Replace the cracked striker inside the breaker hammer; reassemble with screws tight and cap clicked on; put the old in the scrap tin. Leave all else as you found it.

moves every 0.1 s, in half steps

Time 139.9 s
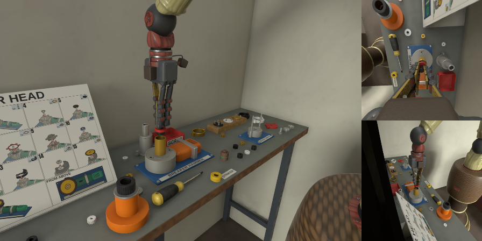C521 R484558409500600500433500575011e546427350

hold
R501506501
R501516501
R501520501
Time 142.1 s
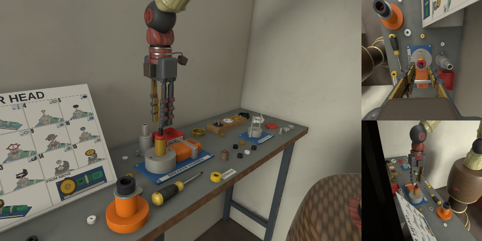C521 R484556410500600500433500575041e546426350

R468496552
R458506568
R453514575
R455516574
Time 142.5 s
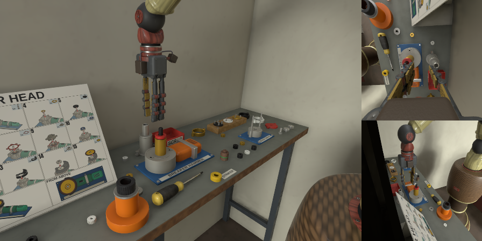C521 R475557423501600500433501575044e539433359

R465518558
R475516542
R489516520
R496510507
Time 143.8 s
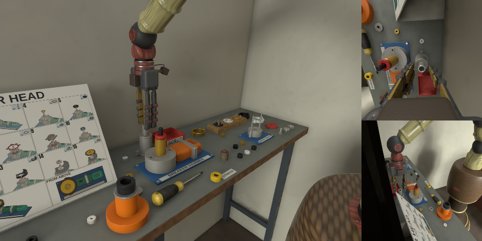C521 R469570433500600500433500575044e532444368

R500544497
R503520497
R503504497
hold
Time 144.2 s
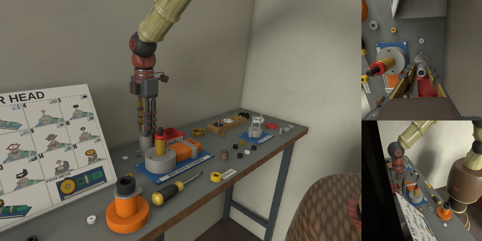C521 R469574433500600500433500575029e531447369

hold
hold
hold
hold
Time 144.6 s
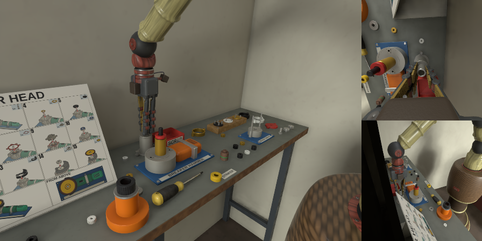C521 R469574433500600500433500575022e530447369

hold
R501496499
R503496500
R503494500500496500500
R501494499500494500500
R500494497
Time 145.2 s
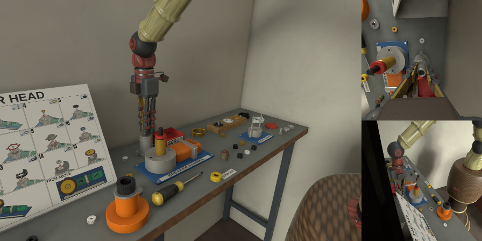C521 R469574433500600500432500573022e531447369

R499496496501500501500
R500496497501506501500
R500494497500510500500
R501496499500510500500
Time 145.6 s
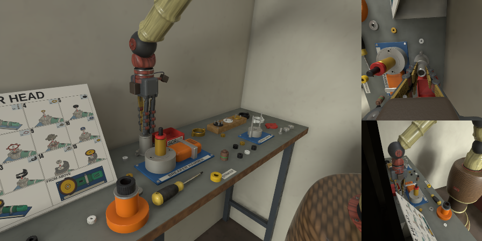C521 R469574433500600500434500575022e530447369

R503496500
R506494500500498500500
R506494500500494500500
R501494499
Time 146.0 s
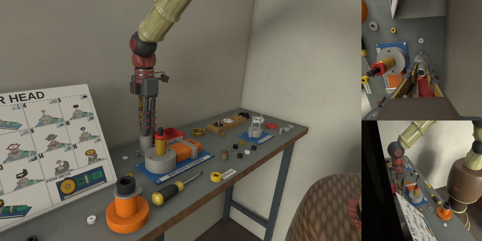C521 R470574433500600500434500575022e531447369

R500492497
R500470497
R500444497
R500414497
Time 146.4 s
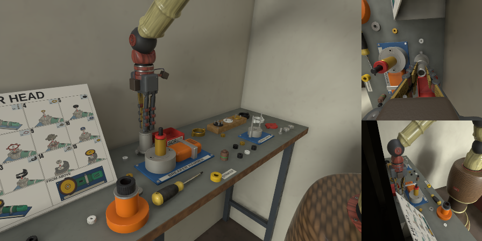C521 R469570433500600500434500575022e532444368

R503398494
R508386489
R514384477
R523390463500498500500
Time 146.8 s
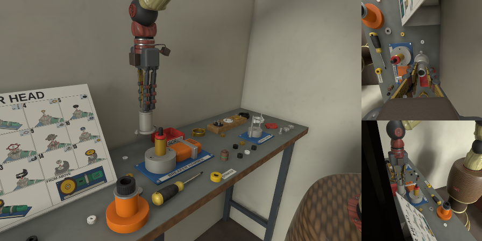C521 R471549431500600500434500575022e538434361

R531398452
R539418438
R545438429
R544468431
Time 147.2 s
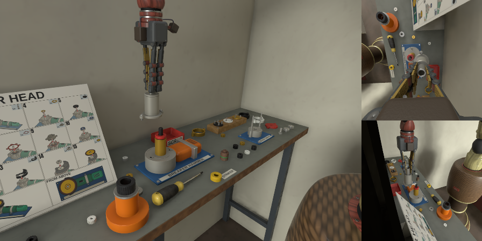C521 R478533419499600501433499574022e547423350

R538488442
R528506458
R520510472
R513506484
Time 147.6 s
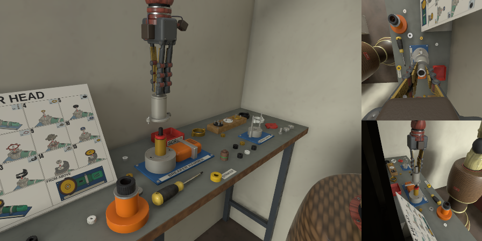C521 R483533410500600501433499574022e552419344

R507502493
hold
hold
R503526500
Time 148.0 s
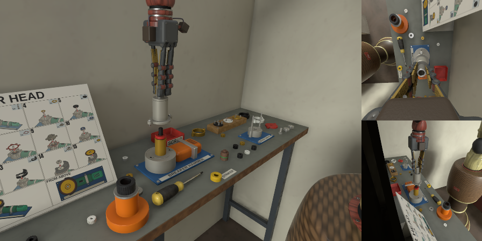C521 R484534410500600500433500574022e553419343

R503554500
R504566499
R501550501
R503542500
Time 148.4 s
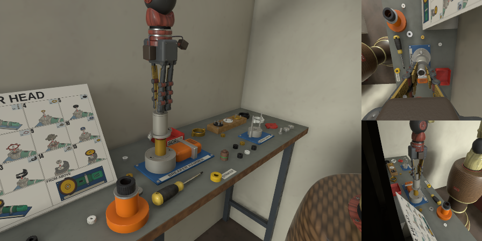C521 R484546410500600500433500574022e550422346

R503540497
R503544497
R503546497
R503536500
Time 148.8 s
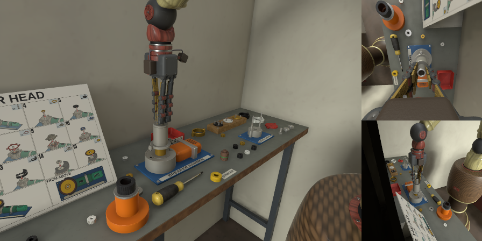C521 R484555410500600500433500574022e547425349

R503522500
R501510499
R503506497
hold
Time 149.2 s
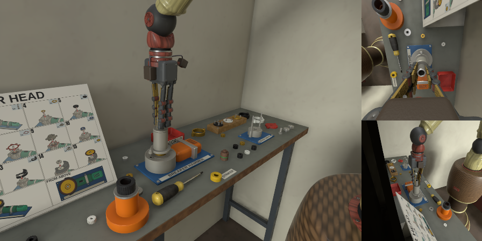C521 R484558410500600500433500574022e546427350

R501500499
R501500499
hold
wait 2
R503496500
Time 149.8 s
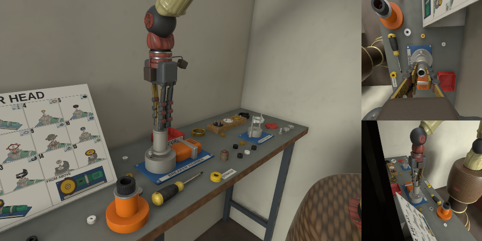C521 R484559410500600500433500574022e545427350

R503498500
hold
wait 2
R501500499
R503510500
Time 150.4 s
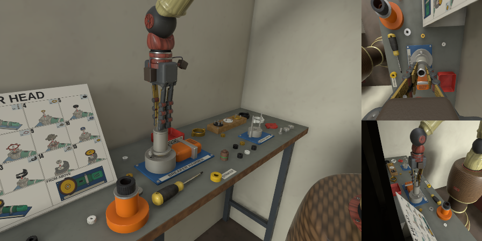C521 R484559410500600500433500574022e545427351

R503518500
R501516499
hold
R501500499
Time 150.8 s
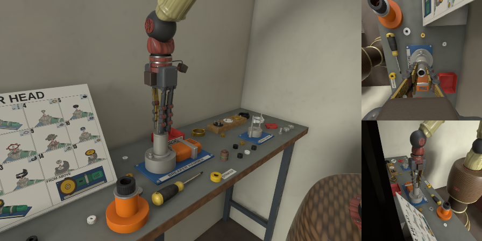C521 R484562410500600500433500574022e544428352

hold
hold
R501500499500500500511
R501498499
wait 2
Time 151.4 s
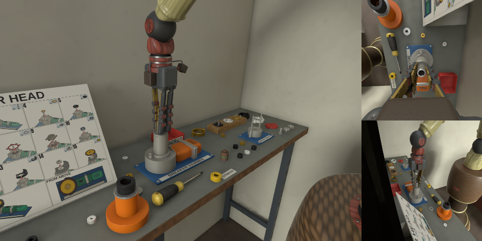C521 R484562410500600500433500574026e544429352

hold
R503492497500500500508
R503484497
R501470499
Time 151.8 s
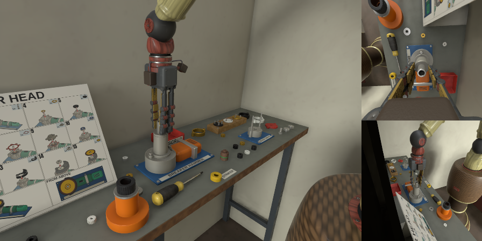C521 R484562410500600500433500574040e544428351

R503446500
R503428497500500500503
R504434487
R507454473500498500500
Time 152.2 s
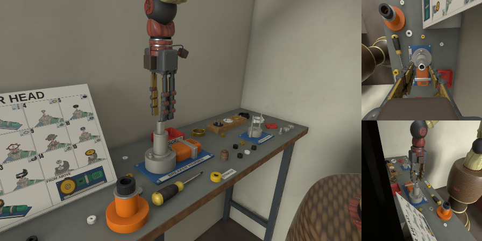C521 R484551409500600500433500574044e548423347

R511484458500496500500
R514506443500496500500
R518534428500496500500
R521554414499494501500
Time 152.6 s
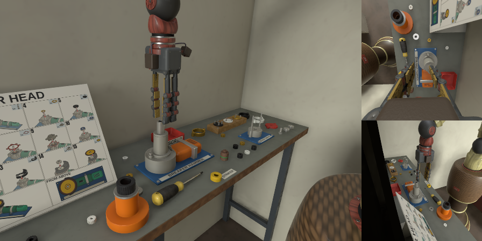C521 R487551398500600501431499573044e551421341

R524568408499492501500
R524574408500492500500
R521584419499494499500
R518590433
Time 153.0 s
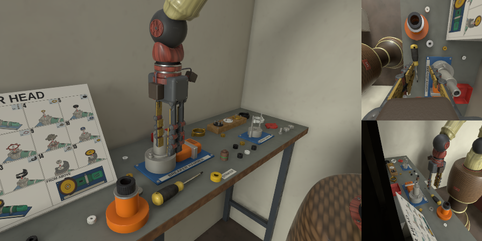C521 R491566381500600501428499569044e550422337

R514584452499496501500
R510566467
R508542480
R506522492
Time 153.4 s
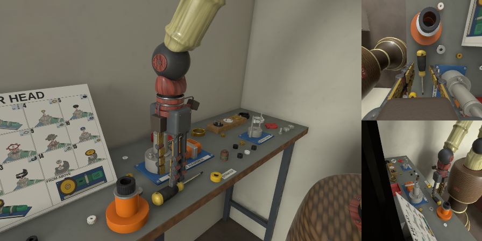C521 R492581373500600500426500568044e545427338

R503508500
hold
hold
hold
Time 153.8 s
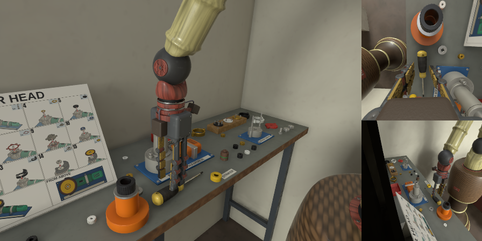C521 R492582373499600500426499568044e544428339

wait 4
R503498503
hold
hold
R503496500
hold
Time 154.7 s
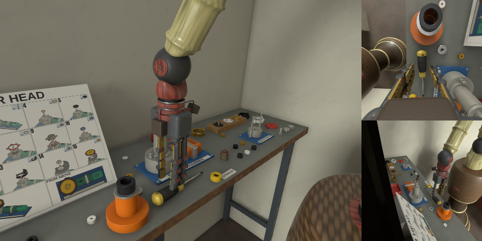C521 R492582373499600500426499568044e544428339

R500512500
R497542500
R499560499499500499475
R501554499
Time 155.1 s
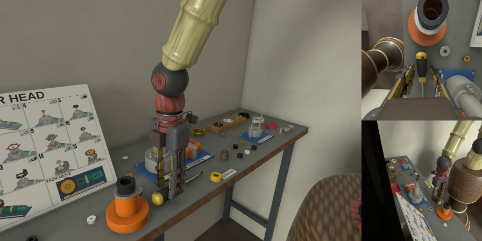C521 R492589373500600500426500568044e539432342

R501530501
R504512501501500501500
hold
hold
